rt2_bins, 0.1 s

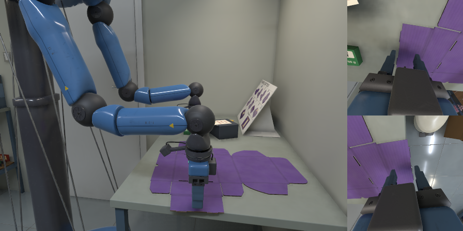R 536 -290 39, -1 8 -100, 5 -99 -8, 50. L 508 229 38, 0 -9 -100, 5 -99 9, 50. Base. Camera 544 -873 412, -12 96 -24, 99 12 0

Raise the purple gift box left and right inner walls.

0 128 128 124 128 128 128 119 128 128 124 128 128 128 118 128 128 128
